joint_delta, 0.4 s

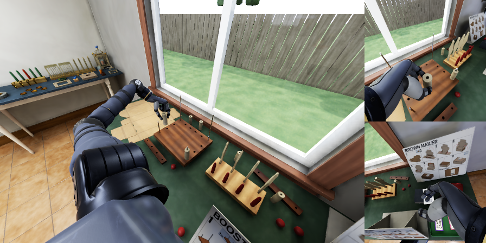R joints 103 104 -91 111 116 -76 44, 375 -398 349, -20 73 -65, 85 -20 -49, 28, tips 15 25 124, 23 68 125, 7 68 126, -10 41 66, -21 39 60. L joints -25 68 42 75 115 -89 -31, 366 559 245, -13 -53 -83, -96 27 -2, 12, tips 15 -27 124, 16 -63 125, 6 -45 63, -10 -43 56, -22 -42 51. Torso joints 728. Base. Head 52 41. Camera 102 66 688, 47 59 -66, 78 -62 0

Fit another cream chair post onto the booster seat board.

R500500500500500500500499t500500500i500500500m500500500r500500500l500500500 L514519504346491509458488t502480494i503519493m500500500r500500500l501501501 B500500500 E499500
